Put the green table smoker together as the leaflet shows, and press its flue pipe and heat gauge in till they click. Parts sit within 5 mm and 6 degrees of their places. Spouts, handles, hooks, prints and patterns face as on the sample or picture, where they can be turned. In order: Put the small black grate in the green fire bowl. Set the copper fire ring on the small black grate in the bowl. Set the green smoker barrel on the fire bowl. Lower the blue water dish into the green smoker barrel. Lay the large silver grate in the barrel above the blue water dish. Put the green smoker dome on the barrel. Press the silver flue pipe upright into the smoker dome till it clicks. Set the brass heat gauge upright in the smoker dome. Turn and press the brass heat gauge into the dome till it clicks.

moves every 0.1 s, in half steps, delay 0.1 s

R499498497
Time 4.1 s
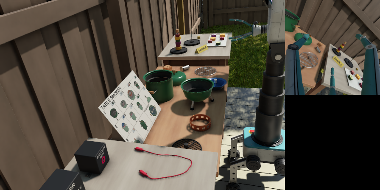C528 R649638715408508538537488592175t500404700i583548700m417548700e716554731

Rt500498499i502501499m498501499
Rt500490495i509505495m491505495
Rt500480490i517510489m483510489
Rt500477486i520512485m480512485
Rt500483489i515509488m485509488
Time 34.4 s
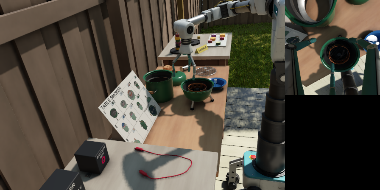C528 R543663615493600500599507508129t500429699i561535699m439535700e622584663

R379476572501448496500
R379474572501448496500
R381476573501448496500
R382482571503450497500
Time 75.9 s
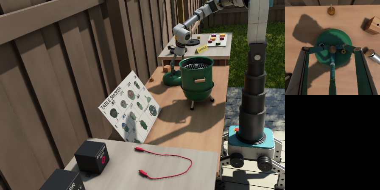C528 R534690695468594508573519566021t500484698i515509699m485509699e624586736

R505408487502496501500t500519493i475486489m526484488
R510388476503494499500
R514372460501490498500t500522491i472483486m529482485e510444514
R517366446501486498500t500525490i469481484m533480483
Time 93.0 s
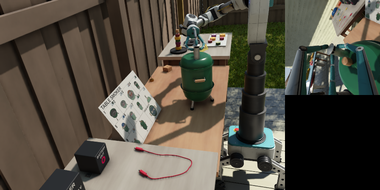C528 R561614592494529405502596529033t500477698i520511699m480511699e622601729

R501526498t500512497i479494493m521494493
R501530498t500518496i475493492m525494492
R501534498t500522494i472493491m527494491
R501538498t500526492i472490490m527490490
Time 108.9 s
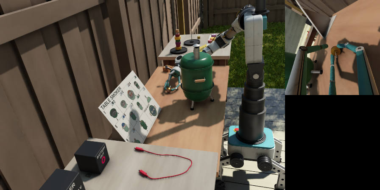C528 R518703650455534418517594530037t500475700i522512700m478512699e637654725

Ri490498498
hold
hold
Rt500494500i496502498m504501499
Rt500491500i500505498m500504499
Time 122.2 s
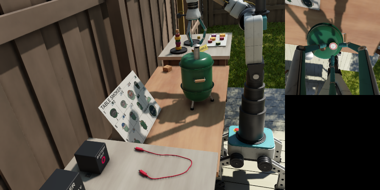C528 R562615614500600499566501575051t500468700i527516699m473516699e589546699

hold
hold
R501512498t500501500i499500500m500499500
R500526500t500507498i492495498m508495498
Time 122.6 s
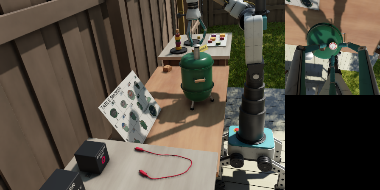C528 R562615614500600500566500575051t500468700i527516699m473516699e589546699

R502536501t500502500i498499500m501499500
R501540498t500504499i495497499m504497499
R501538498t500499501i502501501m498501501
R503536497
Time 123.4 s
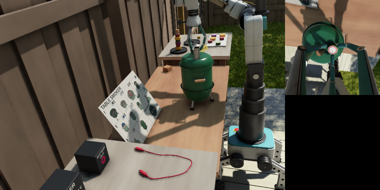C528 R562625615500600500566500575044t500471700i524514699m475514699e587550700

hold
Rt500506500i496498500m504498500
Rt500512500i491495500m509495500
Rt500504499i495497499m505497499
Rt500512496i484490495m516491495
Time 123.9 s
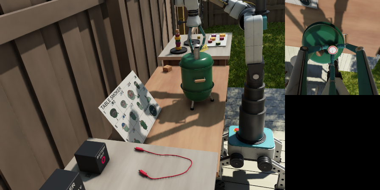C528 R562625615500600500566500575032t500478700i520512700m480511699e587550700

Rt500523491i471483487m528484488
Rt500529489i464479483m535480484
R501496498
R501492498t500527490m534480484
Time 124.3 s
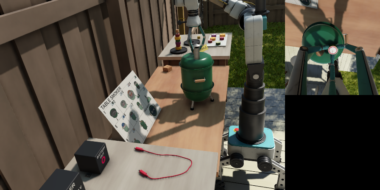C528 R562625615500600500566500575028t500480698i518511699m482510699e587550700

R501490498t500519493i473483488m526485489
Rt500517494i475484489m524487490
hold
Rt500518495
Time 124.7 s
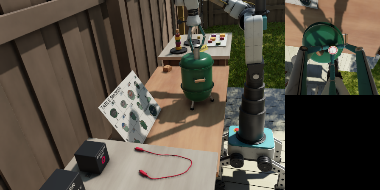C528 R562624615500600500566500575029t500480698i519511699m482510699e587550700

hold
hold
R501498496500530500500
R501498496500560500500
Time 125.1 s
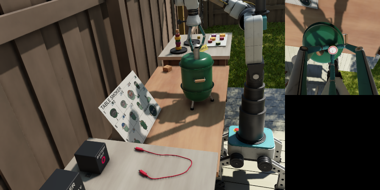C528 R562624615500600500566500575029t500480698i519511699m482510698e587550700

R501498496500584500500e518470496
R501498498500592500500
R501498498500596500500
R501498498500592500500
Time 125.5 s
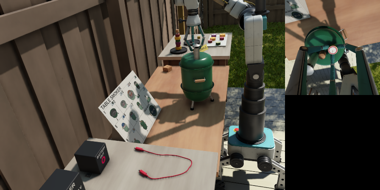C528 R562624615500600500592500540029t500480698i519511699m482510698e589546699

R501498496500568500500
hold
R501498496
hold
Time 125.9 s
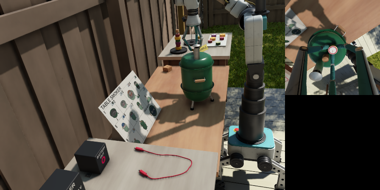C528 R562624615500600500600500506029t500480698i519511699m482510698e591542698

hold
hold
R501504498502502501500
R501510498502504501500
R503514497
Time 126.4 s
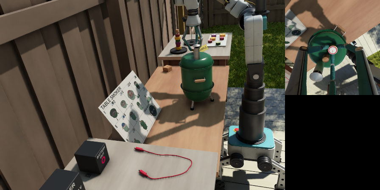C528 R562624615500600500600500504029t500480698i519511699m482510698e591542698

R503516497
R503518499
R501522498t500520493i471482487m527484488
R501526498t500524492i467480485m530482486
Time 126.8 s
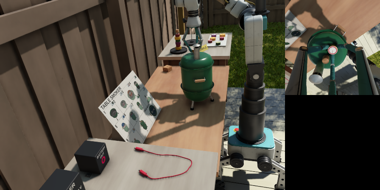C528 R562626615500600500600500503029t500479698i519510698m482510698e591542697

R501530498501500498500t500528490i464480484m534481485
R501530498m534481485
hold
hold
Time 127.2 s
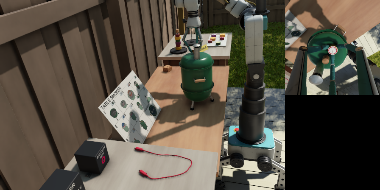C528 R562626614500600500600500503028t500480698i519510698m483510697e590543697

R503510499t500521493i472485489m526485490
R503494499t500507498i490495498m509495498
R503492499t500499500i500500501m500500501e508494507
R503492499t500499500i501500500m499500500
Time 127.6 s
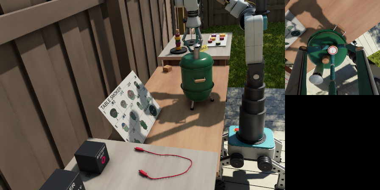C528 R562626615500600500600500503030t500479698i519511698m482510698e590543697

Rt500499500i501501500m499500500
Rt500498500i501501499m499501499
Rt500497500i502501500m498502500
R501494498i502501500
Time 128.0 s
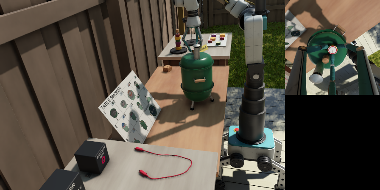C528 R562625615501600500600499503035t500476698i521512698m480511698e591542697

R501476498i502501500m498501500
R501456496t500498501i502502501m497501501
R501442496t500497501i502502501m497502501
R501440496
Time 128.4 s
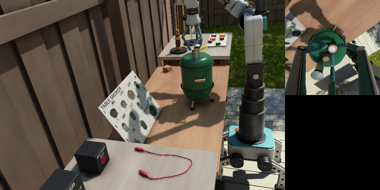C528 R562622615501600500600499503041t500473699i524514699m477513699e592541697

R501456498m498501500
Ri501500500
Rm499500500
R501496496
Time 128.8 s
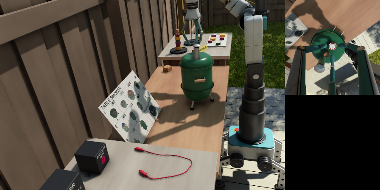C528 R562615615500600500600500503045t500471699i525514699m475515699e594539697

hold
hold
R515488512500498506500t500493500i505503500m495503500
R526474530499496515500t500488500i510506500m490506500
R543458553498492523500t500484500i514508500m486508500
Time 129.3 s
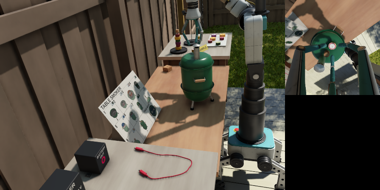C528 R562614616499600500600501503053t500467699i528516699m472516699e594538697

R557448568498490529500t500485500i514508500m486508500e601484586
R563440579499488534500e619490596
R567438582498488535500e630502600
R565438582499488534500e631516599
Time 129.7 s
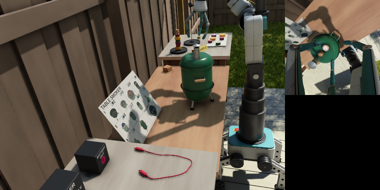C528 R570606627483599498598517509088t500450699i544525699m456525699e608536709

R562442577500490532500
R552452565499492527500
R540462548499494521500
R526476528500496513500
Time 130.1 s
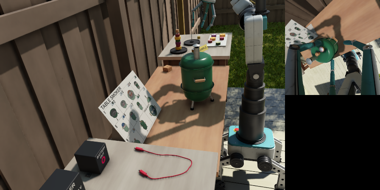C528 R578597639466594496593534514089t500449699i544525699m456525699e628538724

hold
hold
hold
hold
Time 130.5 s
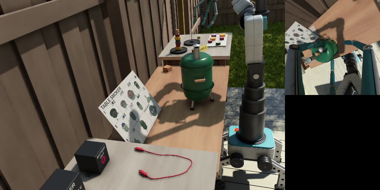C528 R580595642462593495591538515089t500449699i544525699m456525699e634541728

R501498498
hold
hold
hold
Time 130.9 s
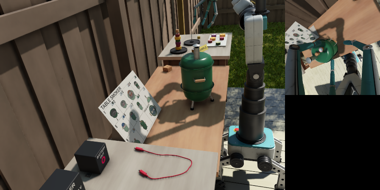C528 R580595642463593495591538515089t500449699i544525699m456525699e634541728

hold
hold
hold
hold
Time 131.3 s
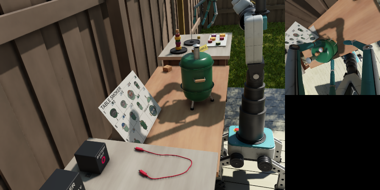C528 R580595642463593495591538515089t500449699i544525699m456525699e634541728

done
